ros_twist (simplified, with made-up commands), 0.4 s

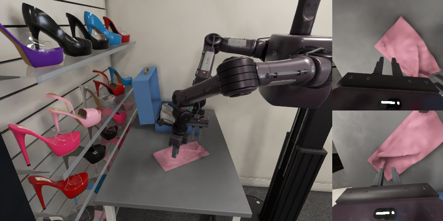R 417 13 77, -2 13 -99, 100 1 -1, 22. L 508 168 77, 10 -3 -99, -21 -98 1, 22. Base. Camera 436 890 629, 15 -90 -42, -98 -18 2

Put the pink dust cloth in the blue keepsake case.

right_twist: {linear: {x: 0.088, y: 0.004, z: 0.012}, angular: {x: 0.21, y: 0.03, z: 0.67}}
right_gripper: {position: 0.044}
left_twist: {linear: {x: -0.060, y: -0.035, z: 0.001}, angular: {x: -0.05, y: -0.15, z: -0.61}}
left_gripper: {position: 0.048}
cmd_vel: {linear: {x: 0.000, y: 0.000}, angular: {z: 0.000}}
